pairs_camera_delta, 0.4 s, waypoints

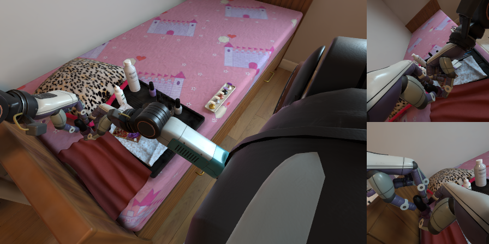R -281 22 507, -81 57 15, -42 -74 53, 18, tips 15 22 122, 15 73 123, 6 36 87, -8 32 78, -18 32 70. L -286 3 477, -1 57 82, -30 78 -55, 16, tips 15 -31 122, 24 -62 123, 7 -61 122, -8 -29 64, -17 -31 56. Camera 613, 0 -59 -81

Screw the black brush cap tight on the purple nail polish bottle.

R: position x=+1 y=+1 z=+0 grip=-18 thumb thumb_x=+0 thumb_y=+7 thumb_z=+0 index index_x=+1 index_y=-8 index_z=-1 middle middle_x=+0 middle_y=+0 middle_z=+0 ring ring_x=+0 ring_y=+0 ring_z=-1 little little_x=+0 little_y=+0 little_z=+0 | L: position x=+0 y=+0 z=+0 grip=-15 thumb thumb_x=+1 thumb_y=-15 thumb_z=-5 index index_x=-2 index_y=+9 index_z=-2 middle middle_x=+0 middle_y=+8 middle_z=-3 ring ring_x=+0 ring_y=+0 ring_z=-1 little little_x=+0 little_y=+0 little_z=+1
